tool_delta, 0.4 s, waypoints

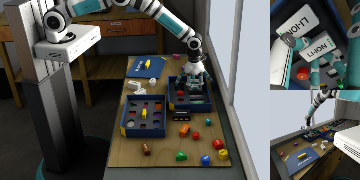R 240 858 1426, 1 100 1, -7 1 -100, 30, tips 0 -24 146, 98 -32 141, 13 19 146, -13 19 145, -89 -29 145. Base. Camera 1708, -4 52 86, 100 8 0

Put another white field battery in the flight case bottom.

R500500500500500500504t500497500i499500501m501503500r499501500l499500500 B500500500
